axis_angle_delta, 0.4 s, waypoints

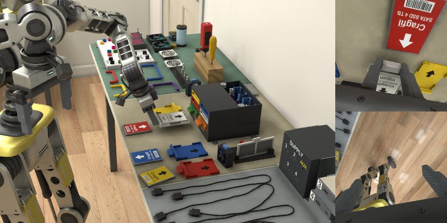R 289 -349 414, 0 0 -100, -29 -96 0, 110. L 345 280 47, 30 17 -94, -50 87 0, 34. Base. Camera 744 -1128 931, -21 84 -50, 97 24 1

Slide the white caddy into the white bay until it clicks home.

right position: 0.0 0.0 -0.1
left position: 3.8 -5.7 3.6; rotation: 0.85 -0.49 -0.19 0.1; gripper: 2.3
base: 0.0 0.0 0.0
